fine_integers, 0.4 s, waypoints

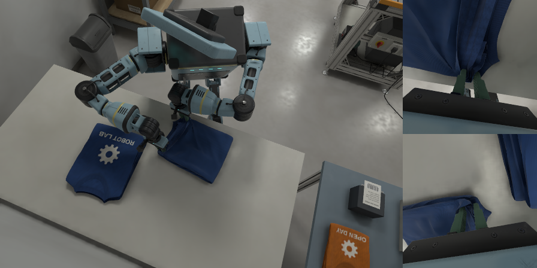R 452 -250 34, 10 13 -99, -58 -80 -17, 18. L 285 -117 35, 9 14 -99, -59 -79 -17, 18. Base. Camera 906 -141 1159, -42 8 -91, 11 99 4
45179,-25005,3374,-28341,9276,-802,1834,28490,-11724,3515,-28245,9466,-660,1841,0,0,0

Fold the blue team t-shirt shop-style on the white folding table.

43633,-27200,3447,-30181,9897,178,1833,26932,-13822,3611,-30085,10103,228,1840,11,12,0
